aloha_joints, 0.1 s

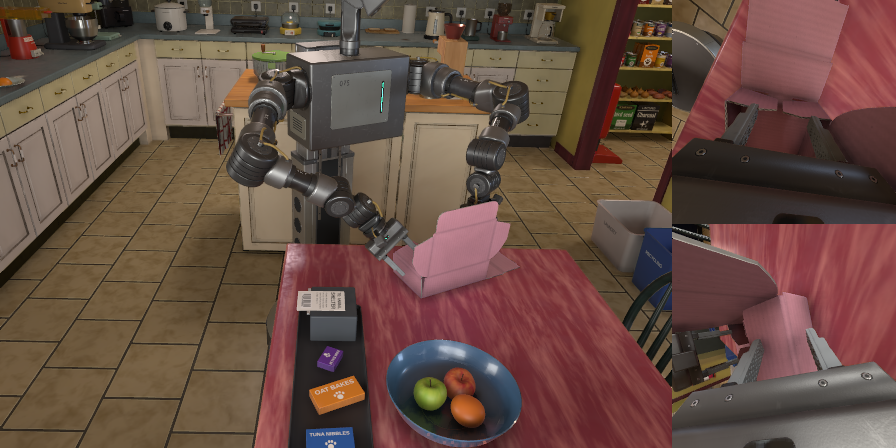R joints 79 36 -113 108 -16 -23 -26, 553 -85 79, 43 57 -70, -3 -76 -65, 60. L joints 91 12 -114 81 -67 4 65, 566 133 74, 2 1 -100, 100 -7 2, 69. Torso joints 714. Base. Camera 1457 -844 832, -76 44 -48, 49 87 3
[1.596, 0.218, -1.988, 1.410, -1.167, 0.071, 1.135, 0.63, 1.387, 0.628, -1.970, 1.877, -0.281, -0.402, -0.462, 0.55, 0.714, 0.000, 0.000, 0.000]

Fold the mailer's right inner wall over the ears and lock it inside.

[1.575, 0.209, -1.999, 1.373, -1.153, 0.087, 1.106, 0.64, 1.386, 0.620, -1.969, 1.862, -0.286, -0.399, -0.457, 0.54, 0.713, 0.000, 0.000, 0.000]
